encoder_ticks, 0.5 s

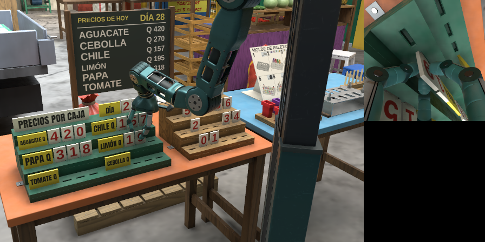R joints 28 11 94 -25 -96 -101, 411 -184 106, 16 21 -97, 32 91 25, 15, tips 0 -16 151, 15 8 152, -12 7 151. Torso joints 808. Base. Camera 60 1063 709, 14 -91 -39, -99 -16 2
2364,2168,3120,1765,950,902,15,0,-16,151,15,8,152,-12,7,151,808,0,0,2048

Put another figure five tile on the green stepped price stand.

2417,2178,3220,1767,871,809,28,0,-23,152,19,11,152,-19,11,153,808,0,0,2048
